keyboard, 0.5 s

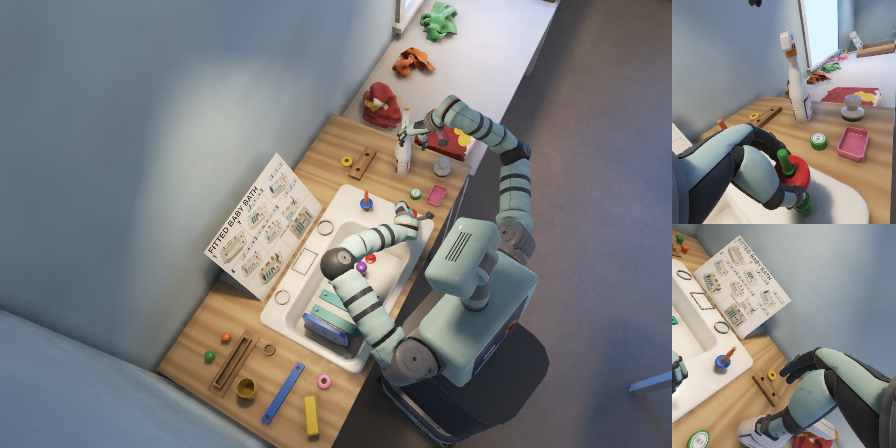R 154 1204 912, 0 100 0, -94 0 33, 57, tips 12 5 105, 18 74 106, 3 74 106. L 147 1405 774, 41 88 25, 51 1 -86, 36, tips 11 -13 104, 18 -62 105, 4 -62 105. Base. Camera 1597, -7 88 47, 100 8 0

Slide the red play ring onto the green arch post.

L> f49 x15 thumb 0 7 2 index 0 -4 1 middle 0 -3 1
